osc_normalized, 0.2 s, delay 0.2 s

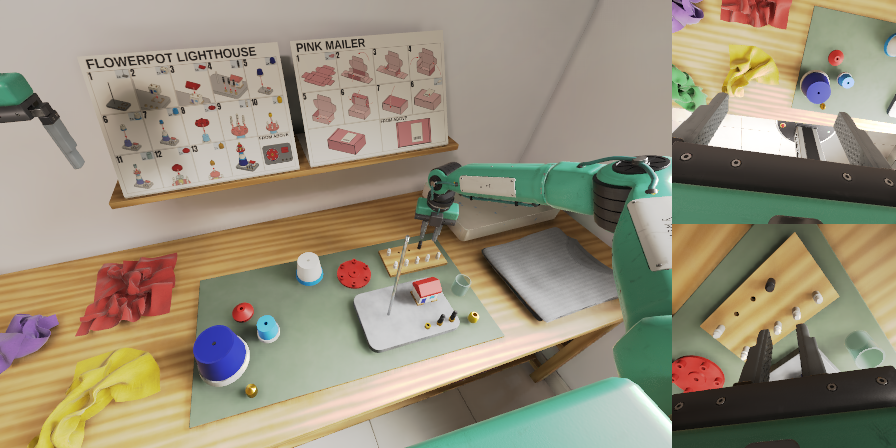R 668 -455 903, -1 1 -100, -50 -87 -1, 26. L 627 328 1306, 0 0 -100, 0 -100 0, 110. Base. Head -15 44. Camera 137 -22 1553, 70 -18 -69, -26 -97 0

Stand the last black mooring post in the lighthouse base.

[0.047, -0.009, -0.093, 0.000, 0.000, 0.000, 0.53, 0.000, 0.000, 0.000, 0.000, 0.000, 0.000, -1.00, 0.000, 0.000, 0.000, 0.000, 0.000]
